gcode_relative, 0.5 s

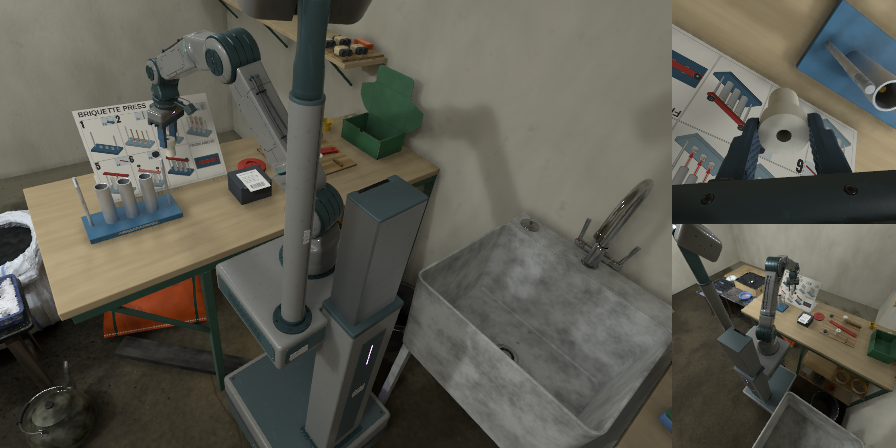R 639 134 218, 11 6 -99, -55 84 -1, 38. Base. Camera -500 478 866, 54 -54 -65, -63 -77 11

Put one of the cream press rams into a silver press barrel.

G91 G1 X-21.8 Y116.2 Z9.3 A-0.1 B0.1 C11.6 S28.5
